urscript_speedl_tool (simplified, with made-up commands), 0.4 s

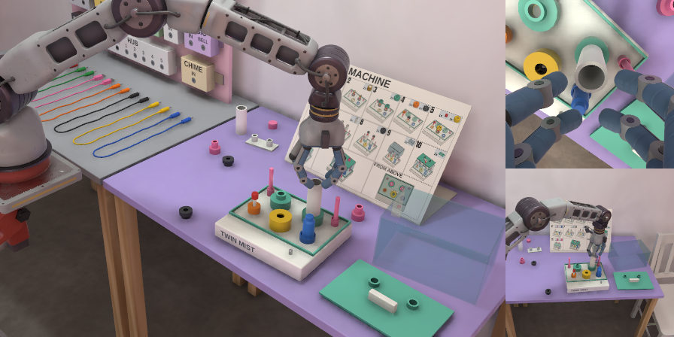R 155 709 1103, -1 100 -1, 100 2 4, 39, tips 18 -26 147, 18 29 147, -18 15 144, -18 -15 144. Base. Camera 1634, 1 53 85, 100 -3 0

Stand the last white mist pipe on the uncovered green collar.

speedl(in_tool([0.221, -0.065, 0.001, 0.00, 0.00, 0.00]), a=5)
rq_move(168)
set_thumb([0.000, 0.000, 0.000])
set_index([0.000, -0.007, -0.001])
set_middle([0.000, 0.009, 0.003])
set_ring([0.000, -0.012, 0.003])
set_base([0.000, 0.000, 0.000])
